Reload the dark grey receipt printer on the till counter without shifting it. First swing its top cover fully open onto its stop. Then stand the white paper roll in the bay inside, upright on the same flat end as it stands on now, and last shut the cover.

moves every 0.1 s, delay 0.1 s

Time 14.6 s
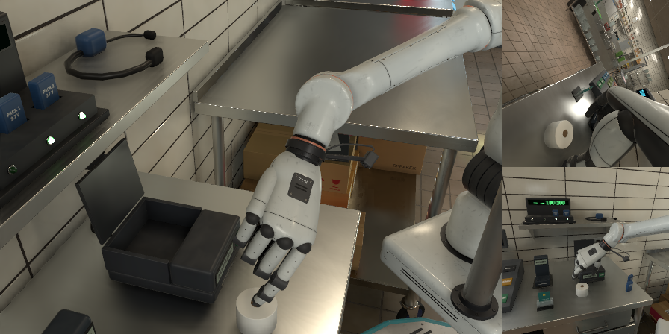C534 R506650395458591504492500400063t521509677i521624678m509562605r486557593l469556585e624562460

R497531499i500496500
R498529500t500504500m500500499r500500499l501500499
R499525500t500500499i500499500m500500501r500500501l501500500
R500520501t500503500i500496500r500500501
R500514501t500504500i500496500m500500501r500500501
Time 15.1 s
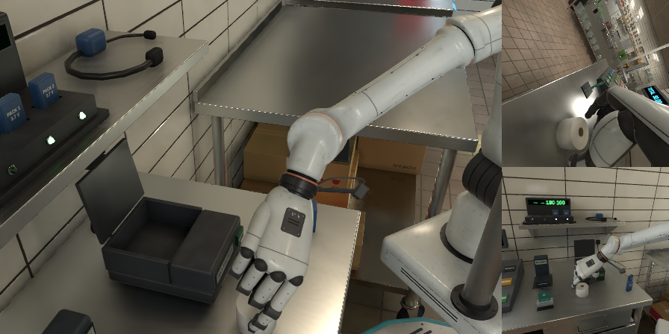C534 R504664395458591504492500400057t521512676i521620678m509562606r486557594l470556584e618563458

R501510501t500505500i500495500
Rt500504500i500495500
R501500501t500504500i500495500
Rt500504500i500495500
Rt500504500i500499500
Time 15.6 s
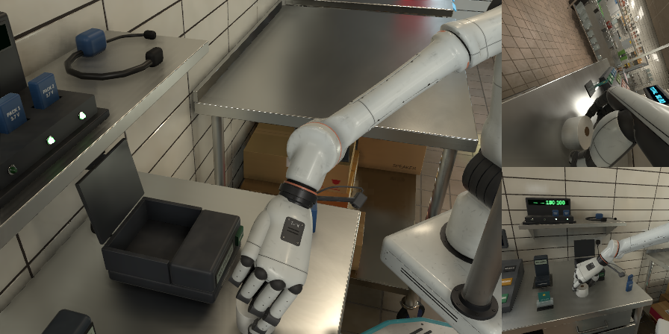C534 R504667395458591504492500400047t521519677i521613678m509562606r486557594l470556585e617563458

Rt500504500i500501500
Rt500504500
Rt500504500
Rt500504500
Ri500495500m500500499r500500499
Rt500509499i501488499m500500496r500500496l500500497
R501498500t501516497i502481497m500499495l501500496
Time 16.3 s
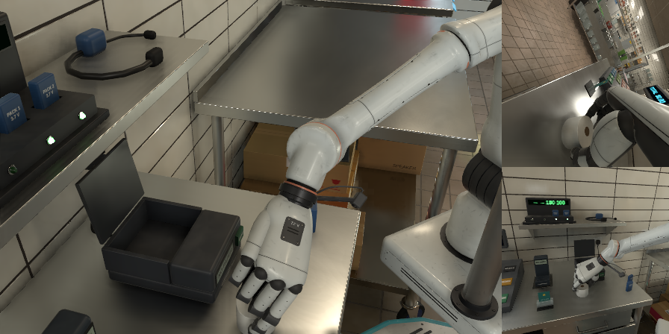C534 R504667395458591504492500400041t521525677i521612678m509562605r486557594l470556585e617563458

R501491500t501518497m500500495r500500496
R501481501t501521496i502481497m500500495r500500496l501501496
R500468501m500500495r500500496
R500460501t501520497m500500496r500500496l500501497
R500457501t501519497m500500496r499501496l500501497
